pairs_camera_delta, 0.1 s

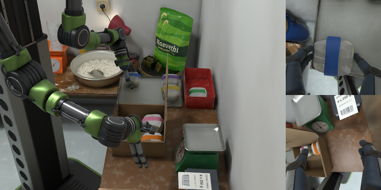R 14 177 1291, 41 56 72, -21 82 -53, 126, tips 0 -75 146, 12 74 147, -12 74 147. L -59 -83 1887, 32 71 63, 0 66 -75, 100, tips 0 59 146, 12 -58 147, -12 -58 147. Base. Camera 1098, 0 -80 -60

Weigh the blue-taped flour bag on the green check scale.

R: position x=+0 y=+0 z=+0 index index_x=+0 index_y=+0 index_z=+0 middle middle_x=+0 middle_y=+0 middle_z=+0 | L: position x=+1 y=+2 z=+2 rotation rx=+0.1 ry=+0.0 rz=-0.1 grip=+1 thumb thumb_x=+0 thumb_y=+0 thumb_z=+0 index index_x=+0 index_y=+0 index_z=+0 middle middle_x=+0 middle_y=+0 middle_z=+0 | base forward=+0 left=+0 turn_left=+0.0
